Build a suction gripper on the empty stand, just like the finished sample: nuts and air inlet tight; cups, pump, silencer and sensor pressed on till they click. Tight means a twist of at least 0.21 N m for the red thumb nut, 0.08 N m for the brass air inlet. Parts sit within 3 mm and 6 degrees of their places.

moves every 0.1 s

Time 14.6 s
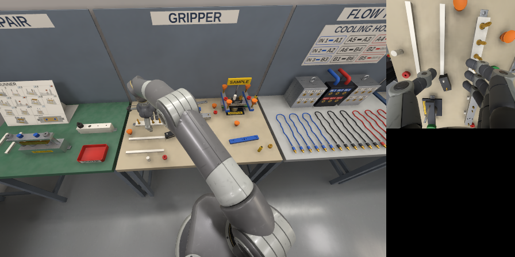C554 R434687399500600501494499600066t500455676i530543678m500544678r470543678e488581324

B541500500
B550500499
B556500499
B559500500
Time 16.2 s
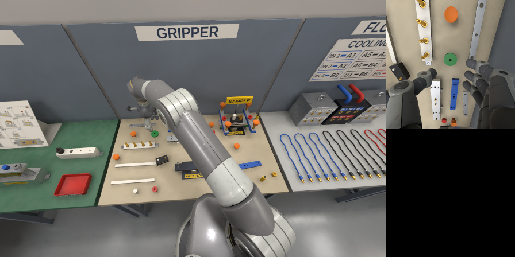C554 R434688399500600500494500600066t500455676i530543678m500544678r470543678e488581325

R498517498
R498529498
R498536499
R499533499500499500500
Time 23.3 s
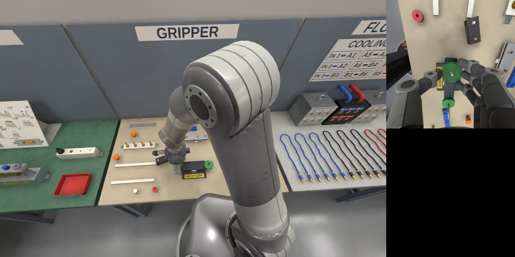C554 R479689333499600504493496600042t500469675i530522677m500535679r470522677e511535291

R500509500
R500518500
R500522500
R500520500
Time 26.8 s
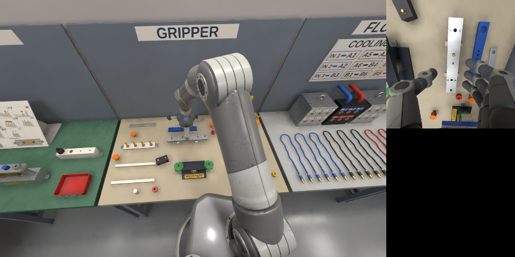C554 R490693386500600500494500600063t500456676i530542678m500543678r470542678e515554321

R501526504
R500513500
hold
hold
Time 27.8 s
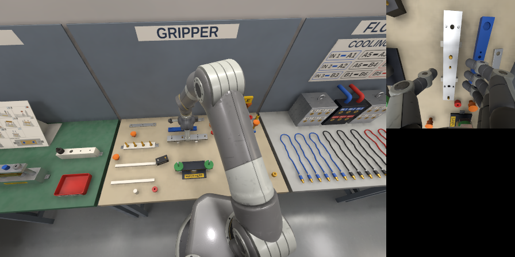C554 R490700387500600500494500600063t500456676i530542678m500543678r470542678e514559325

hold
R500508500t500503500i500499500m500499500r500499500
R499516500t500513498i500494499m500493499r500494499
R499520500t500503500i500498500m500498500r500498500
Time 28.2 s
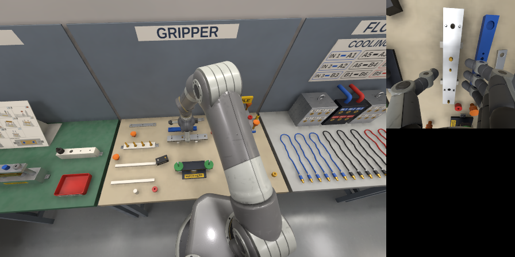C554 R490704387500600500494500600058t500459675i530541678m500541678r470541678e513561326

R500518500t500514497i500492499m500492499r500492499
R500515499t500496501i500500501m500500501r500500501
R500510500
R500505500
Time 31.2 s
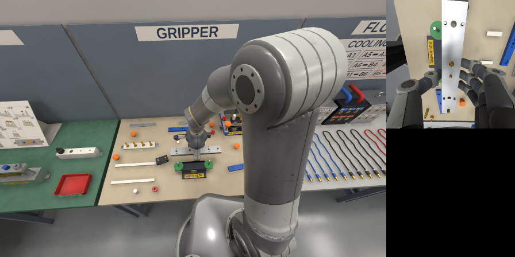C554 R503679345500600501494499600034t500471675i530528678m500528678r470528678e526530291

R502512493
R500508498
hold
hold
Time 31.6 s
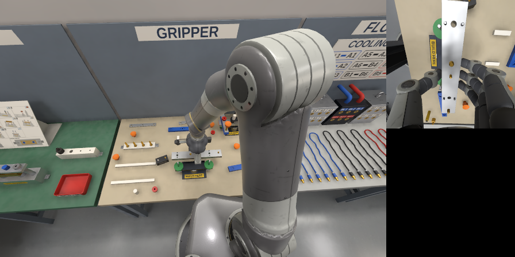C554 R503683342500600500494500600034t500471675i530528678m500528678r470528678e525531293

hold
hold
R501500493
R502500486
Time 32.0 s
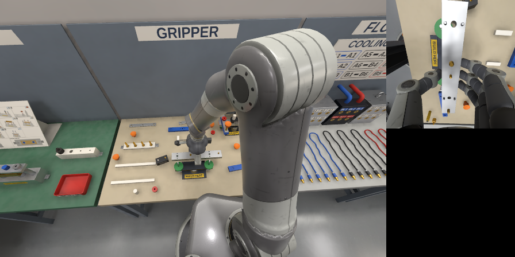C554 R504684341500600500494500600034t500471675i530528678m500528678r470528678e525531292

R502500483
R501499484
R501500490
hold
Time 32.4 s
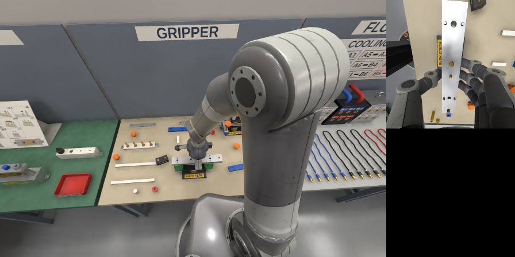C554 R504684335500600501494499600034t500471675i530528678m500528678r470528678e525530289

R500503500
R500505500
R500504499
hold
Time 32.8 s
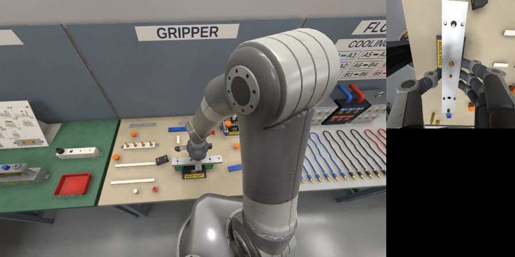C554 R504686335500600500494500600034t500471675i530528678m500528678r470528678e525531291

hold
hold
R500502500
R500505500
R500507500
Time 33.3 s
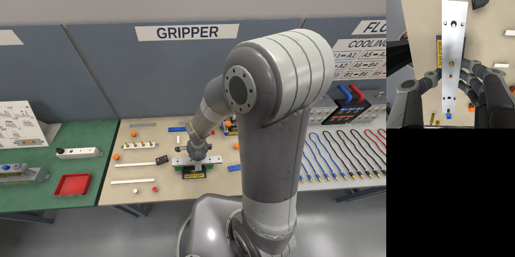C554 R504687335500600500494500600034t500471675i530528678m500528678r470528678e524531292

R500507500
R501504500
hold
hold
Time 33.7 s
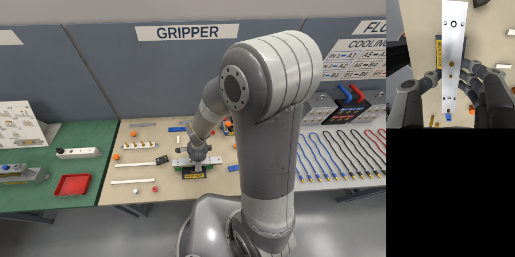C554 R504690335500600500494500600034t500471675i530528678m500528678r470528678e523533294

hold
R500505500
R500511500
R500514500
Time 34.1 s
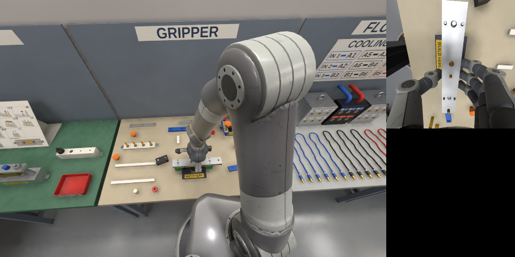C554 R504691335500600500494500600034t500471675i530528678m500528678r470528678e522534297

R500513500
R500511499
R500508500
R500504500
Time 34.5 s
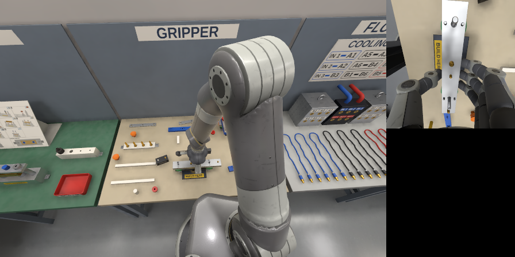C554 R504697335500600500494500600034t500471675i530528678m500528678r470528678e520537301

hold
hold
R500501500t500520493i500488496m500488496r500488496
Rt500507498i500496499m500496499r500496499
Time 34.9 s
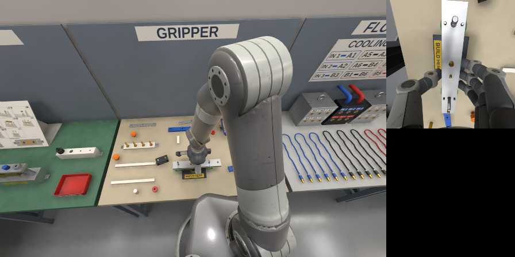C554 R504698335500600501494499600034t500470675i530528678m500527678r470528678e520537302

Rt500499500i500501500m500501500r500501500
Rt500498500i500502500m500502500r500502500
Rt500497500i500503500m500503500r500504500
Rt500497500i500504500m500504500r500504500
Rt500493500i500507500m500507500r500507500
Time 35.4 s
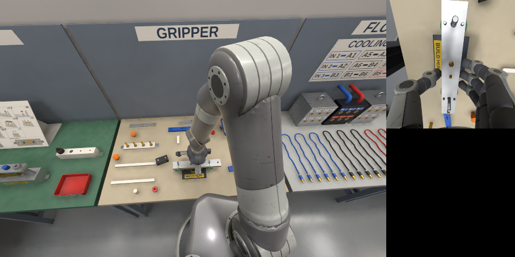C554 R504698335500600500494500600042t500466675i530532678m500532678r470532678e519537302

hold
Rt500496500
hold
R500498500
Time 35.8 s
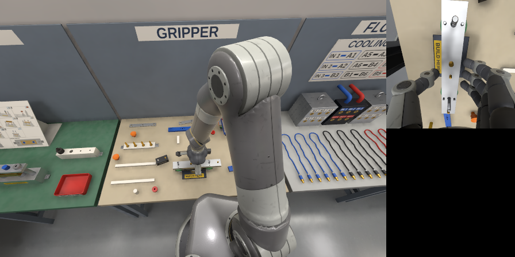C554 R504698335500600500494500600052t500461675i530537678m500537678r470537678e520537302

R501491500
R502483500
R510472500500499500500
R521465501500498500500
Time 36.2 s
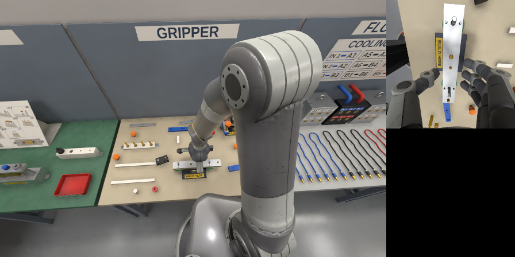C554 R507689336500600501493499600052t500461675i530537678m500537678r470537678e524533295

R537469502500498500500
R550478503500498500500
R557488504499498500500
R559495504499498500500
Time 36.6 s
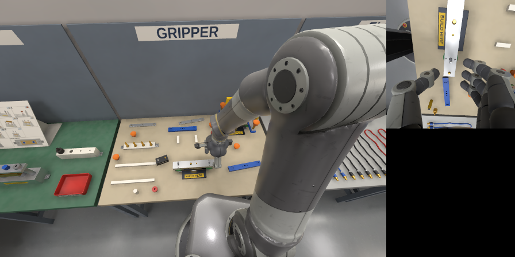C554 R525680337499600501490499599052t500461675i530537678m500537678r470537678e536527286

R559501504499497499500
R559504504500497499500
R558508504500497499500
R557513503
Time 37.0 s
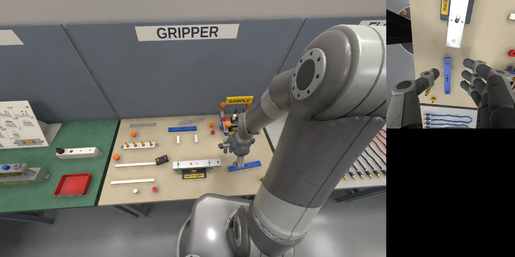C554 R554683339499600500485499599052t500461675i530537678m500537678r470537678e545528288

R554521504500498499500
R549529504500497499500
R538537502
R526542501500499499500
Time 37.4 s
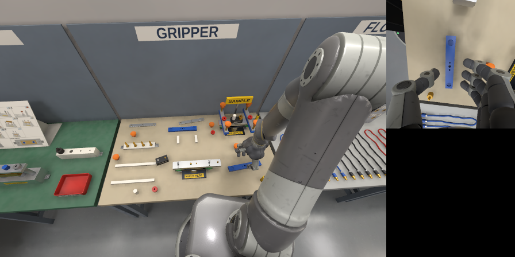C554 R574697340499600500482500598052t500461675i530537678m500537678r470537678e558535301

R513536501
R503525501501499499500
R499512501
hold
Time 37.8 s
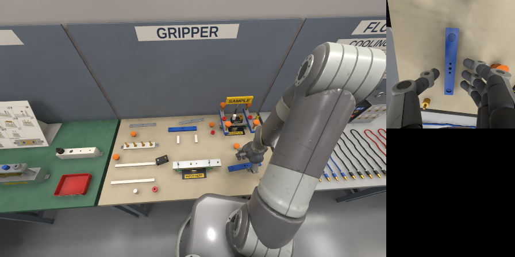C554 R576706340500600500481500598052t500461675i530537678m500537678r470537678e564543311

hold
hold
R499506500t500502500i500499500m500499500r500499500
R499511500t500512498i500494499m500494499r500494499
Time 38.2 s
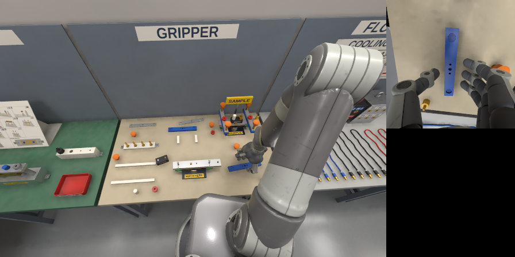C554 R576708340500600500481500598051t500462675i530536678m500536678r470537678e564544312

R500513500t500503500i500498500m500498500r500498500
R500512500t500514497i500492499m500492499r500492499
R500510499t500497501i500500501m500500501r500499500
R500508500
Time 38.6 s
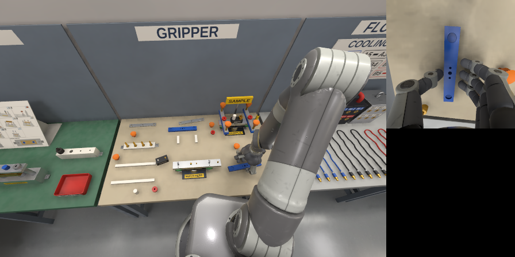C554 R576713340500600500481500598039t500470675i530532678m500532678r470531677e566548316

R500505500r500502501
Ri500501500m500501500
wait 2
Rt500508500i500492500m500492500r500492500
Rt500511500i500488500m500488500r500488500
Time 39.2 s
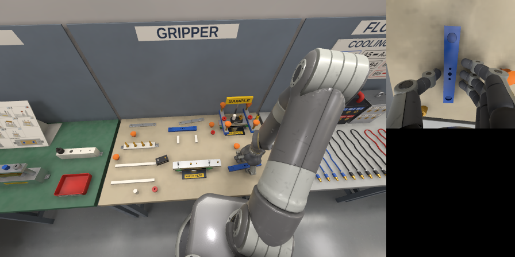C554 R576713340500600501481499598043t500465676i530532678m500532678r470533678e566549317

Rt500511500i500488500m500488500r500488500
Rt500511500i500494500m500494500r500490500
Rt500507498i500498499m500498499r500498499
Rt500516494i500493497m500493497r500494497
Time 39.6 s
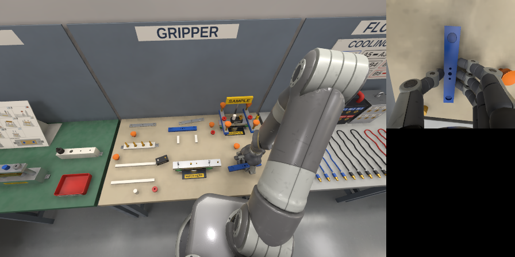C554 R576713340500600500481500598026t500473677i530523679m500523679r470523679e566548317

Rt500523489i500489495m500489495r500490495
Rt500522490
R500498500t500524490i500486495m500486495r500486495
R500491500t500523491i500486496r500486496
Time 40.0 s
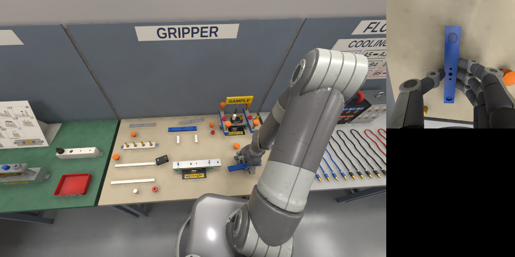C554 R576713340500600500481500598024t500475675i530523677m500523678r470523678e566548316

R499480500500497500500
R498470500500492500500
R492461499500485500500e484473469
R485453499500477500500e480470461
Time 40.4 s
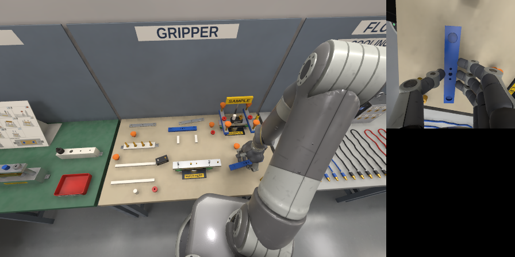C554 R575704340500600501473500596024t500475675i530522678m500523678r470522678e562539307

R474453498500471500500e479471456
R463458497500466500500
R453466497499463500500
R447475498499462500500
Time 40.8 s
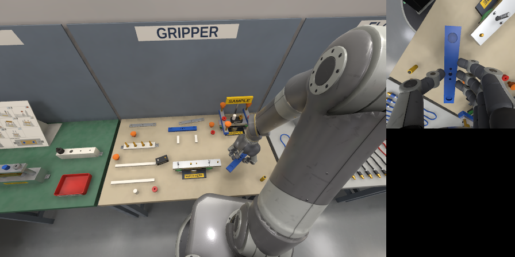C554 R559683339500600501427499569024t500475675i530522678m500522678r470522678e552528288

R443483497499462501500
R441489496500462501500
R443494496500465501500
R446498497499470501500
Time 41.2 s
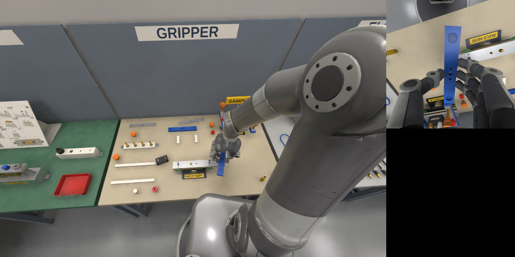C554 R534677337500600501402500519024t500475675i530522678m500522678r470522678e545526283

R457505498499477501500
R473512498500485501500
R487513499500492502500
R496510500
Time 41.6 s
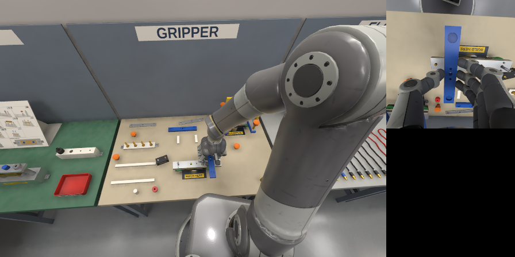C554 R521681336499600500400499493024t500475675i530522678m500522678r470522678e543528289

R500505500
R500501500
R500500500
hold
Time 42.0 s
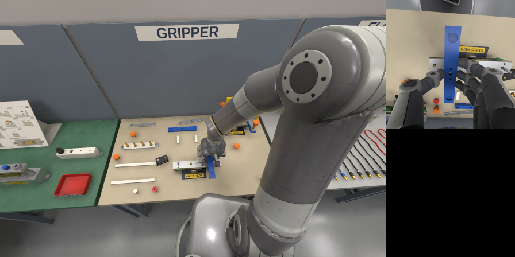C554 R521683336498600500400498493024t500475675i530522678m500522678r470522678e543529291

hold
hold
R500504499
R500509499
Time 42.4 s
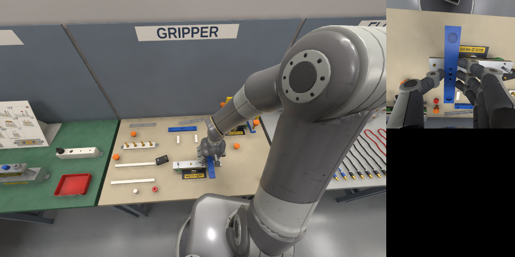C554 R521684337498600500400498493024t500475675i530522678m500522678r470522678e543529291

R500507500
hold
hold
hold
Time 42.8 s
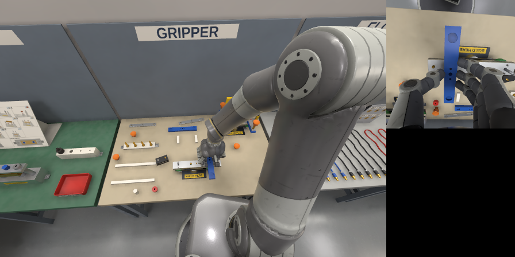C554 R521686336498600500400498493024t500475675i530522678m500522678r470522678e543530293

R500503500
R500506500
R500507500
R500507500
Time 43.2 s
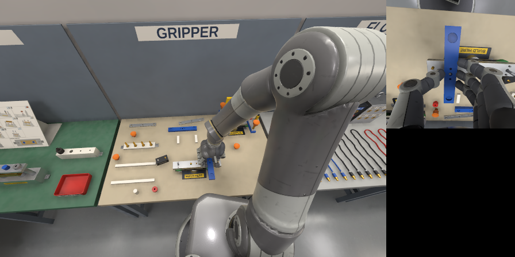C554 R521688336498600500400498493024t500475675i530522678m500522678r470522678e542531296

R500504500
hold
R500500500
hold
hold
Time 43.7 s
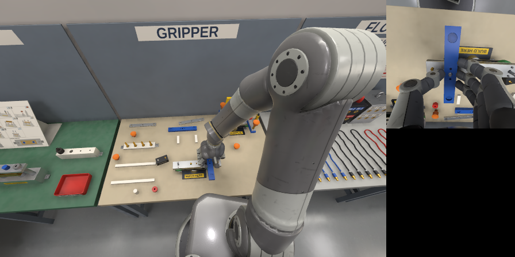C554 R521689336498600500400498493024t500475675i530522678m500522678r470522678e542532297

R500502500
R500505500
R500507500
R500507500
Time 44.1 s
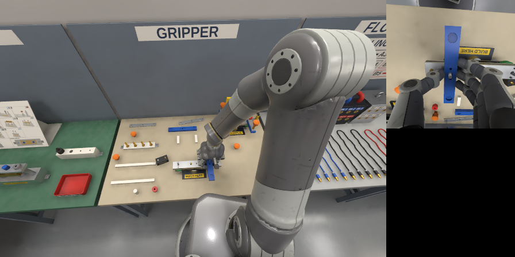C554 R521692336498600500400498494024t500475675i530522678m500522678r470522678e542533299

R500504500
hold
hold
R500501500500500500500t500512496i500493498m500493498r500493498
Rt500499500i500499500m500499500r500499500
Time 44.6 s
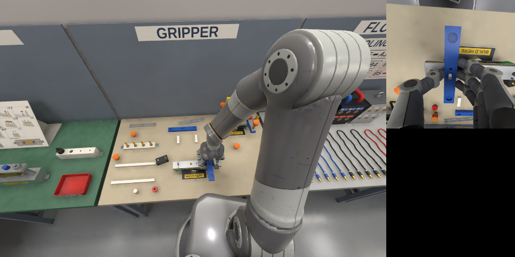C554 R521692337499600500400499493024t500475675i530523678m500523678r470523678e541533300

Rt500498500i500501500m500501500r500501500
Rt500498500i500503500m500503500r500503500
Rt500497500i500504500m500504500r500504500
Rt500493500i500508500m500507500r500508500
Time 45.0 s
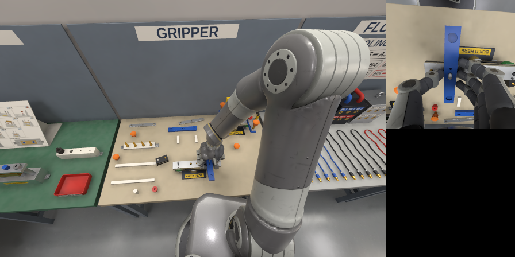C554 R521692337499600500400499493031t500472675i530526678m500526678r470526678e541533300

Rt500491501m500506500
Rt500490501
Rt500491501
Rm500501500
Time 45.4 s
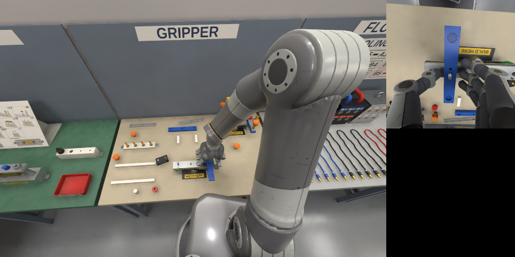C554 R521692337499600500400499493043t500465675i530532678m500531678r470532678e541533300

R501497500t500494501
R501489500500499500500
R496481508500494500500
R489477523500487500500t500502500
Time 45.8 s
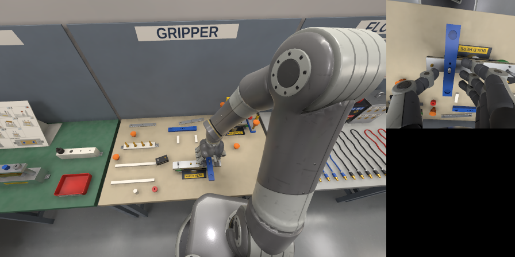C554 R519686340499600500401499487048t500460676i530532678m500532678r470532678e542531297

R482481538500481500500t500505500
R477490547500475500500
R474497551500471500500
R473500553500469500500
